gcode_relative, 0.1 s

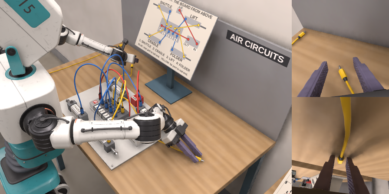R 575 -407 7, 31 -72 -62, 92 39 0, 27. L 742 342 47, 66 46 -59, 57 -82 0, 61. Base. Camera -70 -924 1000, 45 62 -64, 81 -59 0

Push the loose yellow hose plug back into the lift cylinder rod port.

T1 G91 G1 X0.0 Y0.0 Z0.0 A0.0 B0.0 C0.0 S0.3
